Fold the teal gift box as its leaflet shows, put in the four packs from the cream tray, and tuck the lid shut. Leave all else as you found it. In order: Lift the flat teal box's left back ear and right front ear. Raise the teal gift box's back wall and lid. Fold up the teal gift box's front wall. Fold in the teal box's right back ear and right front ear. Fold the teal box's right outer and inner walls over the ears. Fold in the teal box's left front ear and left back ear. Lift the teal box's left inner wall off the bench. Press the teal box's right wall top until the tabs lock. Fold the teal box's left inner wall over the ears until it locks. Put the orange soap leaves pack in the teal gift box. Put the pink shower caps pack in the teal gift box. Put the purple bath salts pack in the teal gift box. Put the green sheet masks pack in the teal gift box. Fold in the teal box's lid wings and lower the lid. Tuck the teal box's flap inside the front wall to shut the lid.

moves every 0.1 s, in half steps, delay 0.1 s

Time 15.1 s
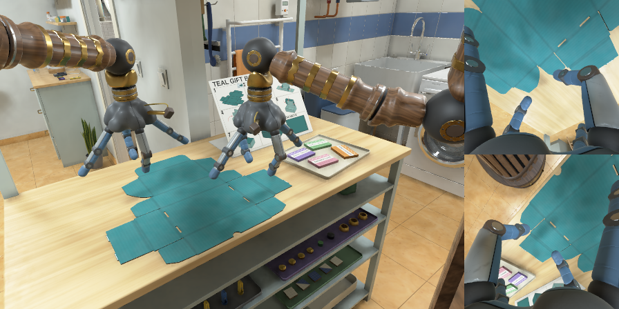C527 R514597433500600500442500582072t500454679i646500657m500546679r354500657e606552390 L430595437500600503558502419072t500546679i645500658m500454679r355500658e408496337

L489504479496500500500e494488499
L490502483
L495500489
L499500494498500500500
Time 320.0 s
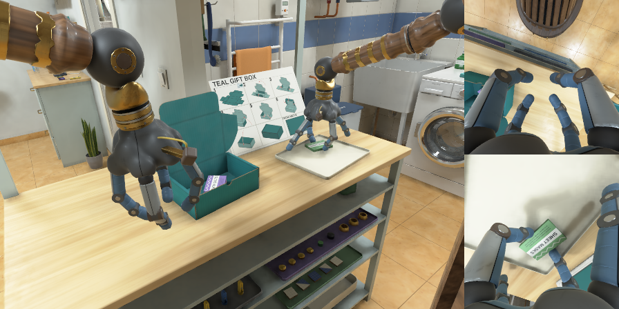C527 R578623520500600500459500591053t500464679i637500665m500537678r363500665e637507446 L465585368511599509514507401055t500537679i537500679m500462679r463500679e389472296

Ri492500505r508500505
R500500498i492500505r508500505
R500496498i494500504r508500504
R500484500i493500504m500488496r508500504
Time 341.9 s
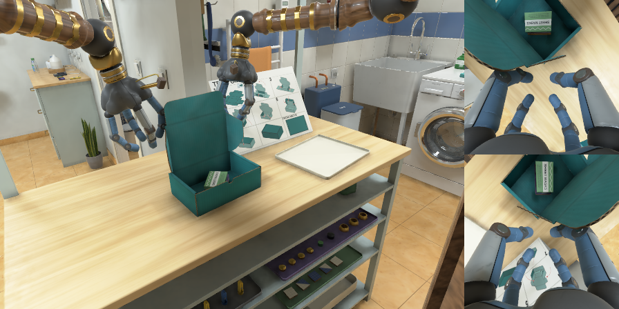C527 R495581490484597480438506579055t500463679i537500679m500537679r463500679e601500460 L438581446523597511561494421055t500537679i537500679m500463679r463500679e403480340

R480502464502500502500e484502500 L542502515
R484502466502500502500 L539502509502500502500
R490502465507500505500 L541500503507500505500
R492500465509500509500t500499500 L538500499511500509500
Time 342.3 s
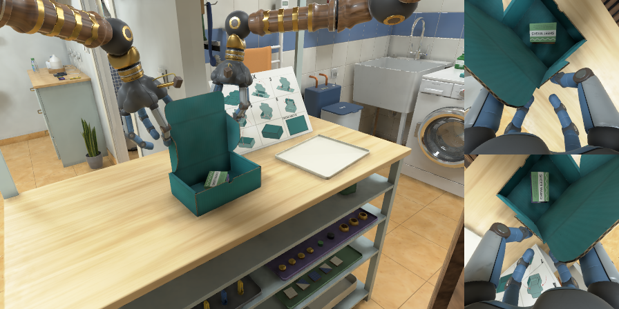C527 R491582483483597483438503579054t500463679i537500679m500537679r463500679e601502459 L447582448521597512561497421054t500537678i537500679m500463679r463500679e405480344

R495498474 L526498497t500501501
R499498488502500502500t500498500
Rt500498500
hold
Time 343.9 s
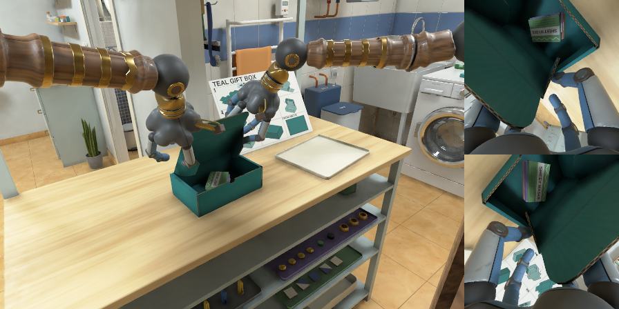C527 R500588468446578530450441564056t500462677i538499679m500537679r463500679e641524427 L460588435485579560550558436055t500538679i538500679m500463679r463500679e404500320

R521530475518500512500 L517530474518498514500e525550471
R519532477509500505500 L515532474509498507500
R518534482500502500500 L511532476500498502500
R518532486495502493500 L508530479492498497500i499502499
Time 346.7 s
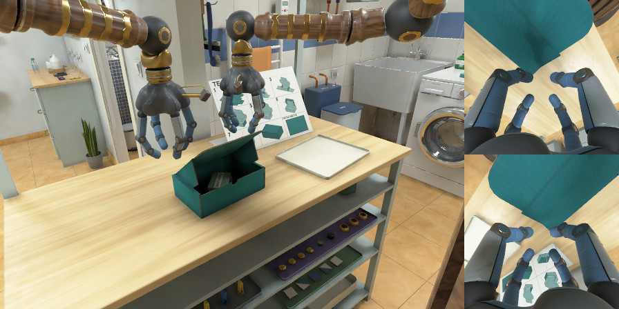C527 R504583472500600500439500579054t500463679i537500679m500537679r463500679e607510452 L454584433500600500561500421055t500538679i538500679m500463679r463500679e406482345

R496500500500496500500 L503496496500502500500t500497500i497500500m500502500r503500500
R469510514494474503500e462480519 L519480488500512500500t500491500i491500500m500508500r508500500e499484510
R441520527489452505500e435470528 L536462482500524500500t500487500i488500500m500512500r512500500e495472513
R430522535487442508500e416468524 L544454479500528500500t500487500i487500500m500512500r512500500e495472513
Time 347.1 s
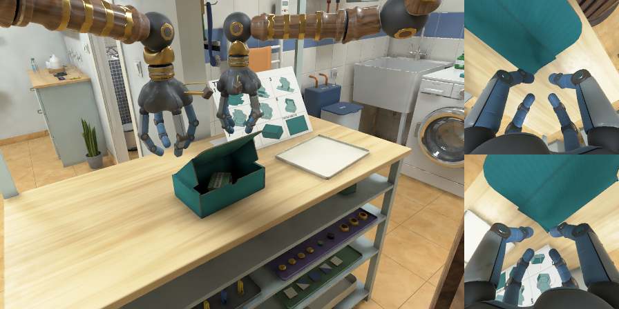C527 R500585474499600497429501570054t500463679i537500679m500537679r463500679e605509453 L457580432500600501556501417045t500531679i532500679m500467679r468500679e406481345

R427522533487440510500e409472517 L544454479498530500500t500494500i494500500m500511500
R427522531487442510500e400472510 L546456480498530500500t500495500i494500500m500506500r506500500
R431526527489446509500e391476501 L550464482500528500500t500498499i497500499m500502499r503500499
R437534510493456507500e398486488 L555476489500528500500t500493497i491500496m500506496r508500496
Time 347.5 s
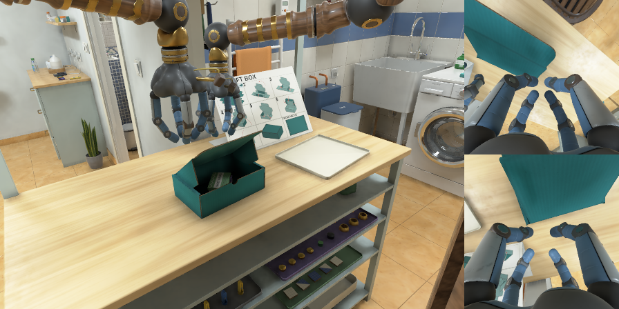C527 R482592482498599483404502527054t500463679i537500679m500537679r463500679e580501458 L468570427499600501534501406022t500521679i522500679m500479679r478500679e405473349

R444546489495468507500e409500479 L562490496500528498500t500499500i498500500m500502500r502500500
R453562465498484504500 L567500502498528498500i500500501
R464568450 L567502506500528500500
R476562449502500502500 L567504506500528500500
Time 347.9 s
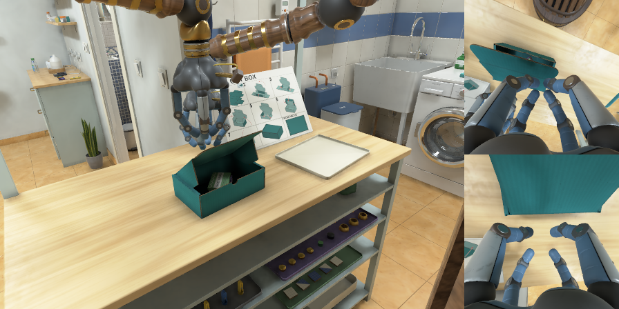C527 R470604477498598480401501512054t500463679i537500679m500537679r463500679e564503452 L482569428500600500512500401019t500519679i520500679m500480679r480500679e410473357

R489548457 L567504506500528500500e536500546
R502530469 L567504506500528500500e538498546
R509516477 L563504504500526500500e535502540
R508506487 L540502501500516500500
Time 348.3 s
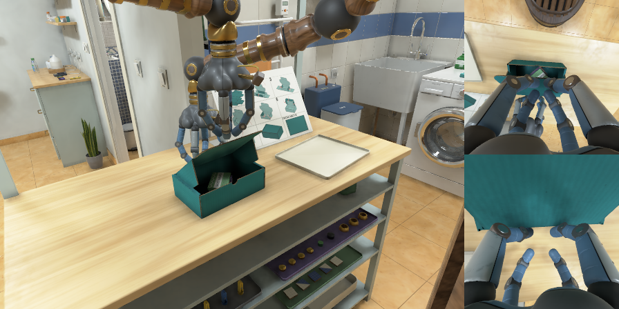C527 R469612470498598480401500512054t500463679i537500679m500537679r463500679e563507449 L495570429500600500493500400019t500519679i520500679m500481679r480500679e417473365

R505502493i500500501
Rt500499499i501500501
Rt500498499
Rt500497499
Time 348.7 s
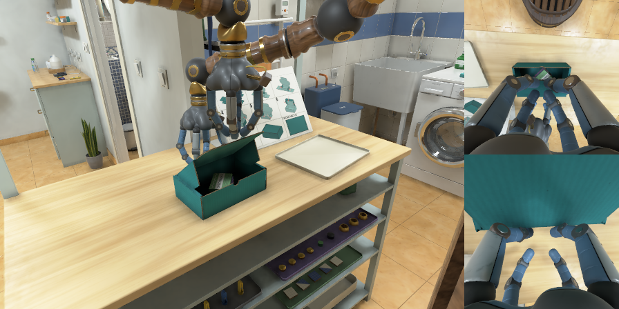C527 R470613469497598480401500512054t500463678i537500679m500537679r463500679e564508449 L498571430499600500489500401019t500519679i520500679m500481679r480500679e419473368

Rt500497500i501499500
R504498498t500498501
Rt500500502
Rt500502503
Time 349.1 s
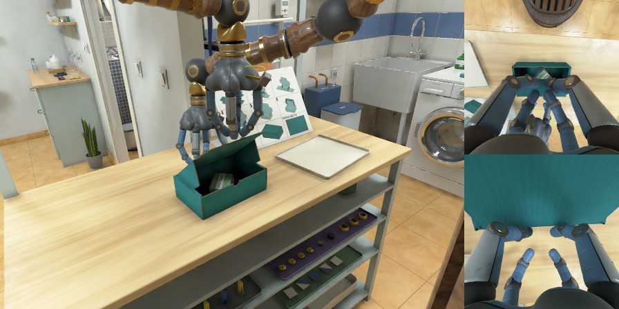C527 R470613469498598480401500512056t500461679i538500679m500537679r463500679e565508449 L498571430500600500489500401019t500519679i520500679m500481679r480500679e419473368

Rt500503502i499500499
Rt500503501
Rt500501499
Rt500499498 L507506491
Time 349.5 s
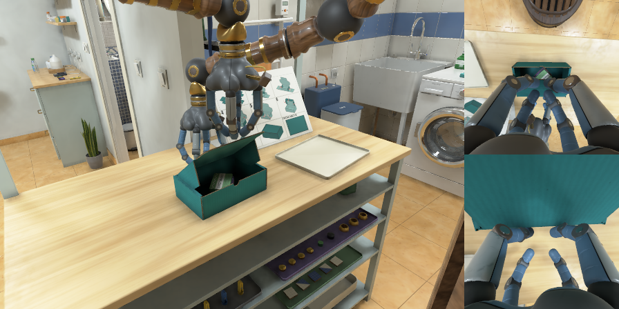C527 R470613469498598480401500512053t500464681i537500678m500537679r463500679e565508449 L498571430500600500489500401019t500519679i520500679m500481679r480500679e419473368

Ri501500501 L516520480502500500500
L523530473504500502500
L523534471507500505500
R502498496 L519536474509500507500
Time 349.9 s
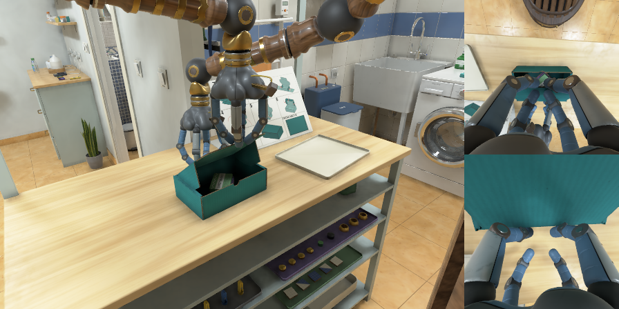C527 R470613469497598480401500513055t500463679i537500679m500537679r463500679e565508449 L502576426499600502489502401019t500519679i520500679m500481679r480500679e420476367

L519540475511500509500e515520504
L517540476513500510500e517518508
Ri501500500 L517540478513500510500
L517542478513500510500
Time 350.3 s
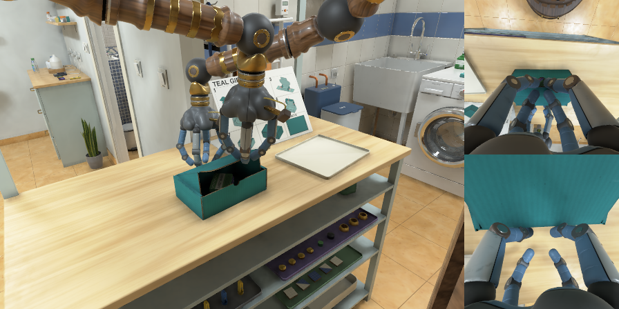C527 R470613469497598480401500512055t500463679i537500679m500537679r463500679e565508448 L505585421492599511488510401019t500519679i520500679m500481679r480500679e423481368

R502498498t500499500i502499500 L513544478514500512500
L512544482516500514500
L512546484520500514500e529528511
L508546487520500516500m500499500e533530510
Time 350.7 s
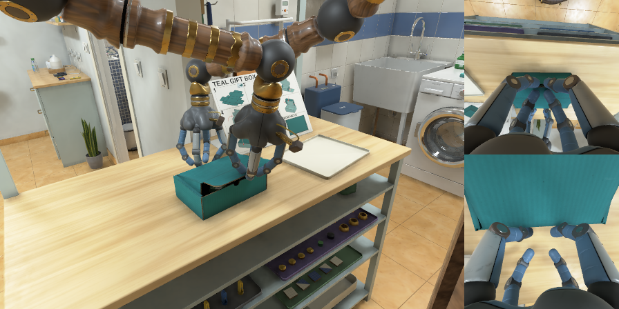C527 R470613469497598480401500513055t500462679i538500679m500537679r463500679e565508449 L508596418481595524487521403019t500519679i520500679m500481679r480500679e431489371

Ri500499500 L508546487520500516500e537538508
L508544487522500517500e541540507
Rt500501500i499499501 L507542489525500519500e545540509
L505536491525500521500
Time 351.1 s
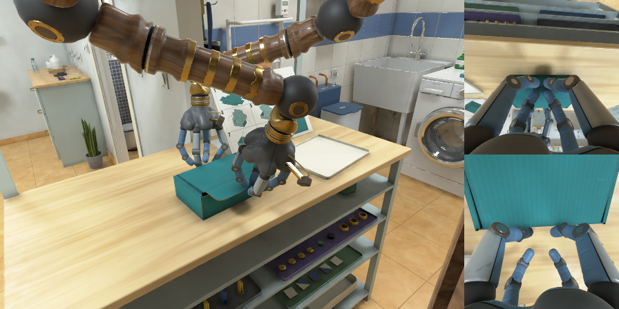C527 R470613469497598480401500513055t500463679i538500679m500537679r463500679e565508448 L509606416469587539483535408020t500519679i520500679m500480679r480500679e440498372

Ri499499501 L503532494527500523500
Ri499499500 L502528496529500523500m500501500
Ri500500499 L500528496529500523500
Ri500500498 L500526498527502521500r500501499e555534505
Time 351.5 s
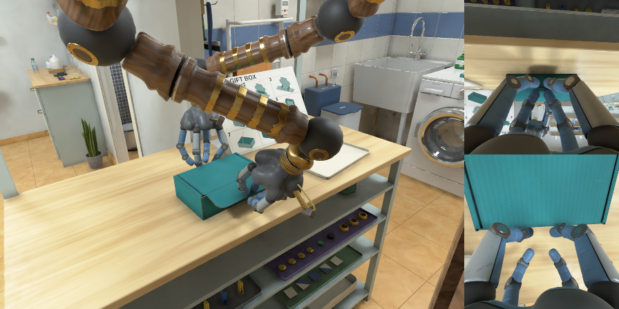C527 R470613469497598480401500513054t500463679i536500679m500537679r463500679e564508448 L509611416456571555476550417020t500519679i520500679m500480679r480500679e452508373

R502498496t500499500i502500498 L500522498520502516500e547526504
R503498496i502500500 L496514500513500510500
R503500494t500498501 L493504505507500505500
R505500491t500497501i502500502 L491498507502498504500
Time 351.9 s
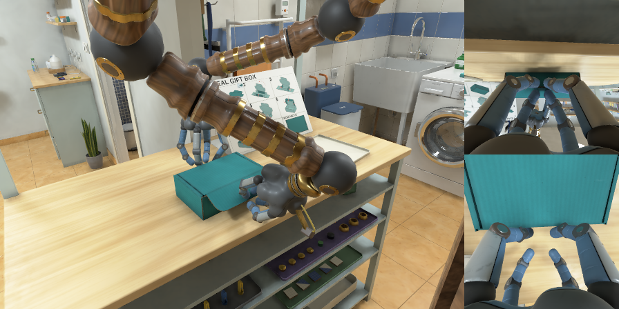C527 R471613469497598480401500513054t500464678i537501678m500537679r463500679e565508449 L509614417451560563471557423018t500519679i520500679m500481678r480500678e459512374

R507500489t500496502i501499502 L487496510502498502500
R506500487t500494502i501498502 L489496509m500498501r501500501
R506500487t500493502i502497502 L491494507500500502500m500496502
R506502487t500493502i504495502 L491488509m501496502
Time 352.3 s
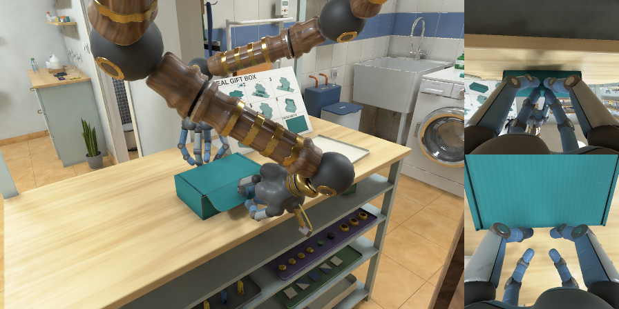C527 R471612469498598480401500512055t500463679i535501679m500537679r463500679e566509449 L508613418450559564471558424018t500520679i520501679m500483678r480501679e459512374

R505502487 L489482509504498503500t500499499i499498499r500499500
L487474512
L488470514505500505500i499496500r499499500
L486468516507500507500t500497499i499495500e496480515
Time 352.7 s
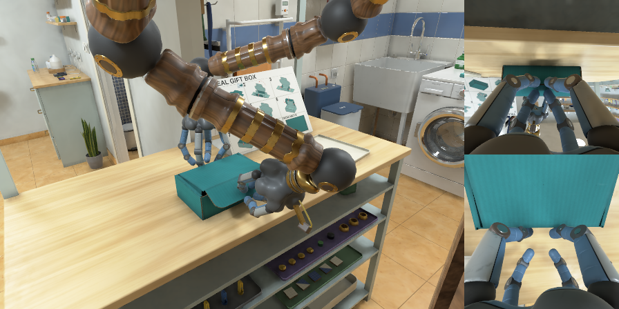C527 R472612469497598480401500512056t500462679i534501679m500537679r463500679e567509449 L508609418449557564470558424022t500522679i521503679m500481679r481500679e458511374

L486468516507500507500m500498501e498480514
L486468516507498505500t500496498i498494499e495484511
L484470516507498505500t500495498
L482474518507498505500i498494499m501499501
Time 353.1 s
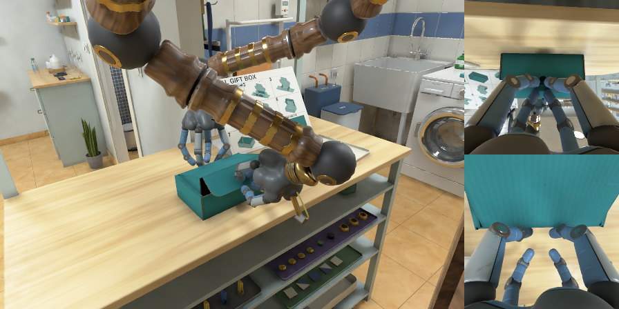C527 R472612468498598480401500512056t500461680i534501679m500537679r463500679e567509449 L506602421448552568467561428022t500521679i521501679m499479679r480499679e458507377

L482480518505498505500r501501500
L480488521i497495499
L481498523500498500500
R503502490 L480508521493498495500t500501500i497497499m501501500
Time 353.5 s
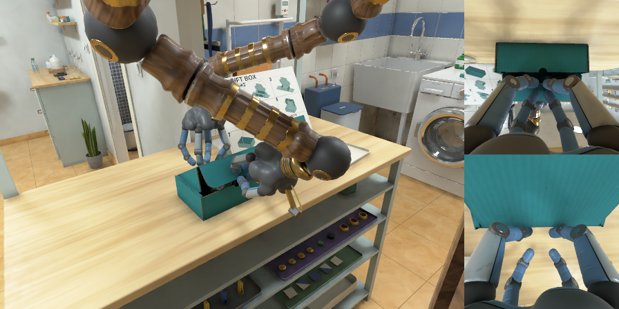C527 R472612468498598480401500512057t500461680i535500679m500537679r463500679e567509449 L503599424446549569466562429019t500518678i521499680m500479679r480500679e457505378

R505502489 L482514518485500490500e468476500
R505502489t500503499i504501499 L484514516480500486500i495497497m501500501e464472498
R505502489t500506498i506501499 L487510510482498486500t500501501i499502500r499499501e465478496
Rt500507497 L491508505487498490500t500501501i501503501m500498502
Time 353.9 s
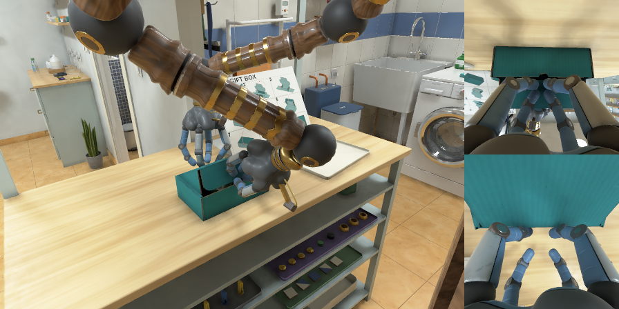C527 R472612468498598480401500512055t500462679i534501678m500537679r463500679e567509449 L501603427450560563471557423017t500519678i518496678m501482678r482501678e452502377

R503500490i509498501 L494508503m499497502r497499501
Rt500499500i512495503 L496512500496500497500m499496502
Rt500496501i512492504 L498518498i501501500m498495502r497499501
Rt500496502i509491503 L498520496498500498500r497499501
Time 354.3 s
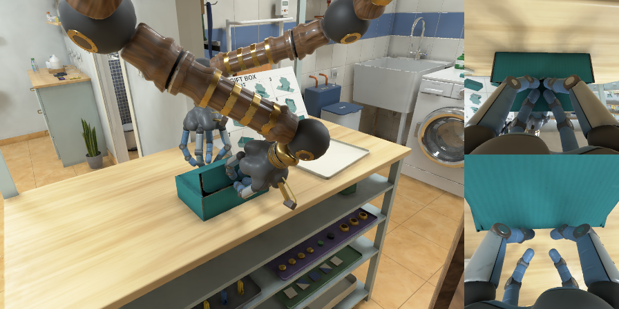C527 R473612467497598480401500513052t500466677i536502677m500537679r463500679e568510449 L501606427453565560473554420018t500520679i517498678m501482679r481500679e449502376

Rt500495502i508491503 L498522496496500497500r497499501
Rt500496502i506490503 L496516500m499496502
Rt500498501i503491502 L496506500m499496502
Ri501493502
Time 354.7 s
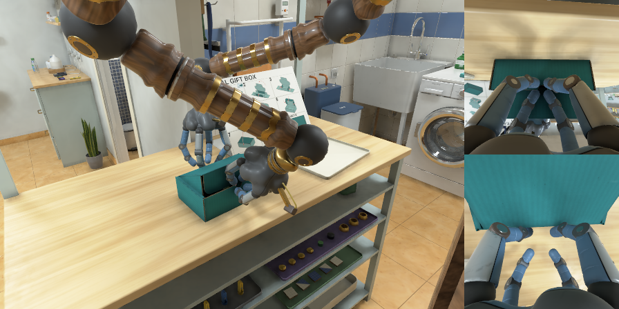C527 R472612467497598480401500513056t500462679i538499678m500537679r463500679e568510449 L501609427454566559474553420019t500520679i520500679m500481679r480500679e449503375

Rt500501499i501494502 Lm499496501
Rt500503499i501495502
R502488496t500503498i502497501
R498462504502500500500t500501499i504498500e500480514
R507442505504500502500t500499500i505500499e519476524
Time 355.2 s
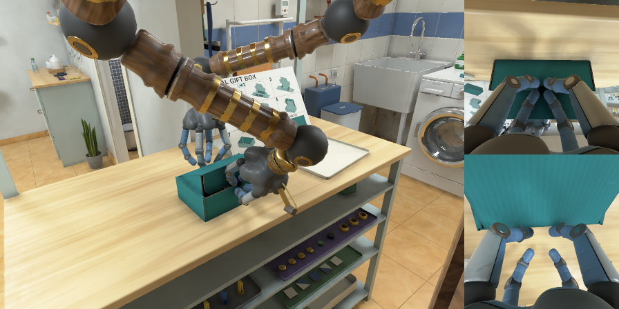C527 R472609468497598480401500513053t500464678i537497680m500537679r463500679e569508450 L501610427454567559474553419021t500520679i520500679m500479679r479499679e449503375

R528438499508500501500i505503499e549484524
R551442486514500502500t500499501i500503499e577496521 Lm499499501r500501500
R570448475516500502500i498502500e594500515 Lm500499501
R574458459514500502500i497501500e591504505
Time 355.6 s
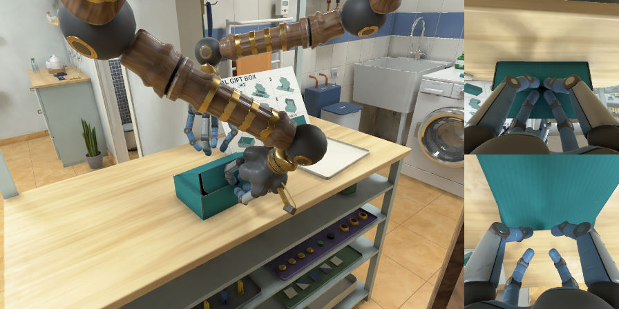C527 R480598467496599489401497514055t500463679i540500679m500537679r463500679e581506454 L501609427454567559474553419021t500520679i520500679m499479679r479499679e449503375

R563472440512500501500i498500500e570510497 Lm500499500r501501500
R544488428508500497500e543514491 Lm500499500r501501500
R526502430e517516488 Lm501500500
R512514446500500496500 Lr502501500
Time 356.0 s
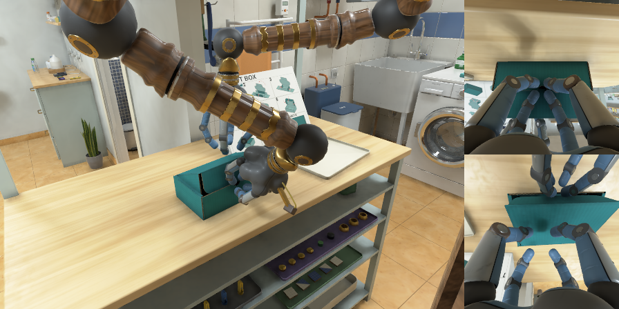C527 R492593454495600497401495514055t500463679i538500679m500537679r463500679e599509454 L501609427454567559474553419021t500520679i520500679m499479679r479500679e449503375

R504524465500500496500 Lr501501500
R503526473500498496500 Lm500501500
R502520482t500498501 L503496494r501501499
R501512488502500500500t500496501 L505494489
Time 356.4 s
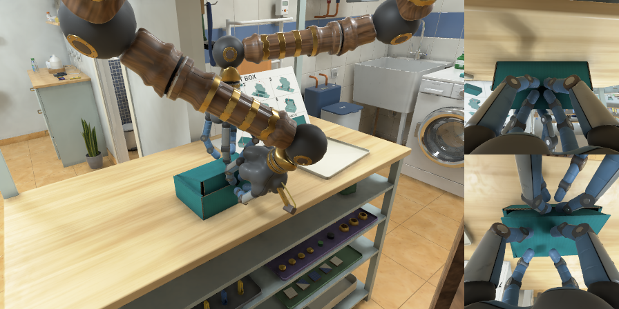C527 R494597447497600497401497513054t500464678i538500679m500537679r463500679e599512452 L501609427454567558474553419020t500520679i520500679m500480679r480500679e449503375

R499508492t500495502 L506492485500502500500
R501510492504500503500t500495502 L510490483m499500500e501494506
R505516491509500507500t500496502 L513490478m498500500
R507518491511500511500t500498501 L519492474m499500500r499500500
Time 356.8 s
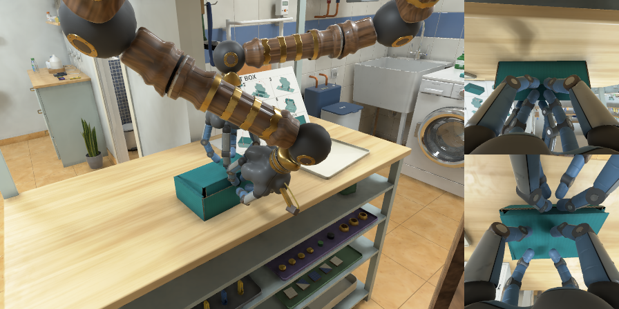C527 R494600446496600500401496513057t500461680i538500679m500537679r463500679e599513451 L503608424455567559473553419020t500520679i520500679m500480679r481501678e449502375

R507518491513502510500t500501500 L522488469498500498500
R505518491511502509500t500503498 L528480462493500495500
R503516494509500507500t500505497 L531468456487500490500e486488500
R499512494507500507500t500505497 L534458451482500486500e478480501
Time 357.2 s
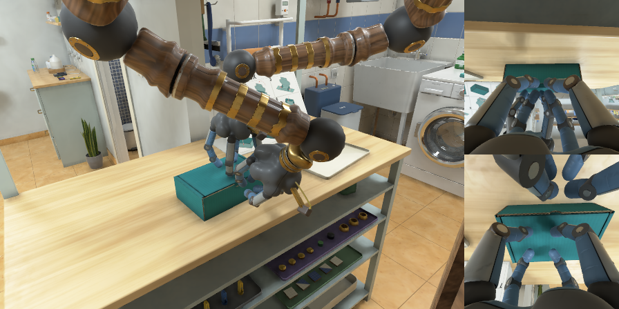C527 R495604445489599508402488513055t500463679i538500679m500537679r463500679e605516448 L509605417457571556475550417020t500520679i520500679m499480679r480501679e449504375

R499508494504500503500t500503499 L536452449480500484500e473480497
R500504496502500502500t500500501 L529458458482500486500
Rt500497502 L515478478
Rt500494503i500501501
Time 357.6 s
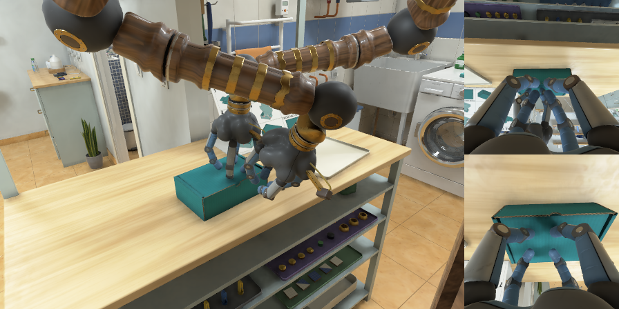C527 R495605445487598511402485512051t500467677i537500678m500537679r463500679e606518446 L516596407465581546479541411020t500520679i520500679m499480679r480501679e445500374

Rt500490505
R500502498t500487505
Rt500485505
Rt500484505
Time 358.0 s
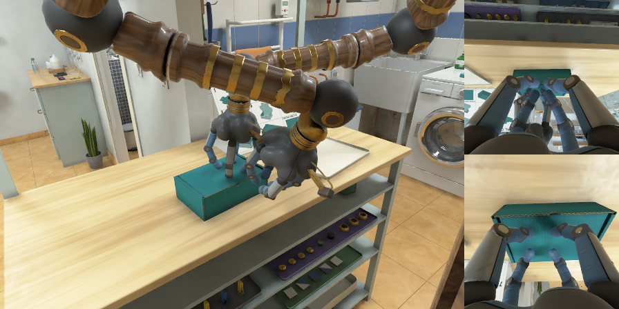C527 R495605445487598511402485512053t500465679i537501679m500537679r463500679e606517446 L516596407465581546479541411020t500520679i520500679m499480679r480501679e445500374

Rt500484504i500499500
L498498498
Rt500487503
Rt500490502
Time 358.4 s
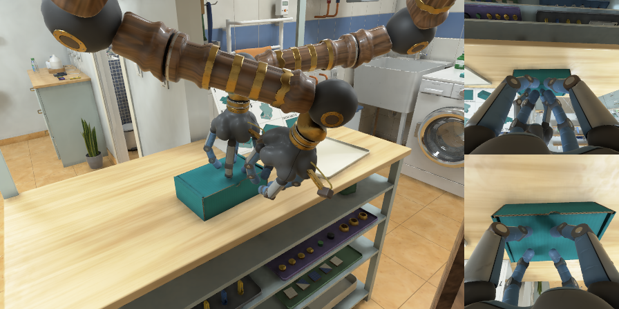C527 R494605445487599511402485512057t500461679i537500679m500537679r463500679e606517447 L515596407465581546479541411020t500520679i520500679m499480679r480501679e444500374

Rt500493501
R504504500t500496501 L497498494498500498500
R504488500t500499502 L477492477493496491500
R506468499t500501502e505486511 L454486457490492483500e422476457
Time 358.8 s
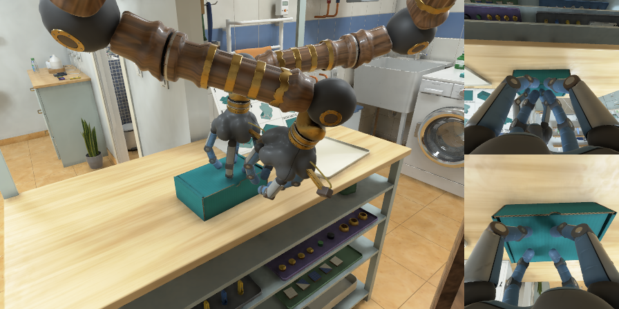C527 R495605445487599511402486512058t500460679i537500679m500537679r463500679e606517446 L515596406466583545480540411020t500520679i520500679m499480679r480501679e444500374

R518458500500502500500t500504500e518480514 L441484447487492479500e407466445
R537458504496504500500 L437484445487492479500e403462435
R563460508492508499500t500501499 L439482445487492479500e407458431
R586462514490510499500 L441482445485492480500e412452426
